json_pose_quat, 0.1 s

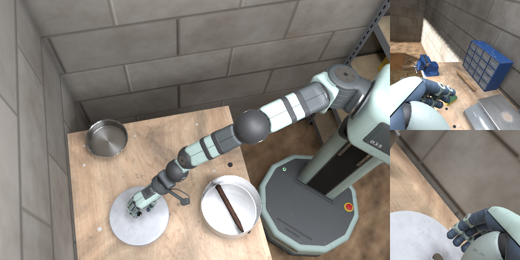R 621 -534 65, 32 -4 -95, 82 -49 30, 34, tips 12 15 105, 18 62 105, 4 62 105, -11 63 102. L 408 64 495, 49 -73 -48, -77 -62 16, 81, tips 13 10 103, 18 -89 104, 3 -89 105, -11 -90 102. Camera 794 -262 1320, -37 -21 -91, -54 84 3
{"right": {"position": [0.621, -0.534, 0.065], "rotation": [0.100, 0.853, 0.497, 0.126], "gripper": 0.034, "thumb": [0.012, 0.015, 0.105], "index": [0.018, 0.062, 0.105], "middle": [0.004, 0.062, 0.105], "ring": [-0.011, 0.063, 0.102]}, "left": {"position": [0.408, 0.064, 0.495], "rotation": [0.281, 0.792, -0.334, 0.426], "gripper": 0.081, "thumb": [0.013, 0.010, 0.103], "index": [0.018, -0.089, 0.104], "middle": [0.003, -0.089, 0.105], "ring": [-0.011, -0.090, 0.102]}}

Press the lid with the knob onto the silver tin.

{"right": {"position": [0.624, -0.536, 0.063], "rotation": [0.090, 0.854, 0.497, 0.123], "index": [0.017, 0.062, 0.105], "middle": [0.004, 0.062, 0.106]}}
